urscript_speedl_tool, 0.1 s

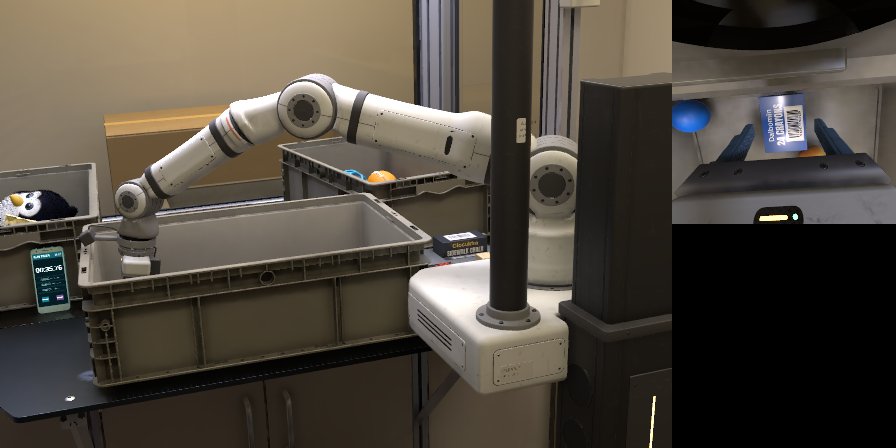R -409 565 1384, -17 98 -4, -28 0 96, 86. Base. Camera 626, -1 28 96, 100 5 0

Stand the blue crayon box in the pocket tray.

speedl(in_tool([-0.003, 0.002, 0.074, 0.00, 0.00, 0.00]), a=5)
rq_move(56)
set_base([0.000, 0.000, 0.00])
